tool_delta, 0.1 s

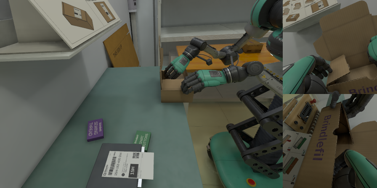R 130 380 727, -52 81 28, -48 -1 -88, 0, tips 10 39 123, 22 51 126, 4 51 125, -12 51 120, -28 49 109. L 181 337 549, -51 81 29, 86 49 13, 46, tips 15 -17 125, 21 -79 126, 1 -77 126, -13 -76 122, -27 -79 109. Base. Camera 1201, -4 54 84, 100 7 0

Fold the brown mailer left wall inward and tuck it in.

R511499515501503499500t511534482i497480490m500490495r500499500l501499500 L509501507492487510483t501490499i500504500m502502500r500504500l500504500 B500500500
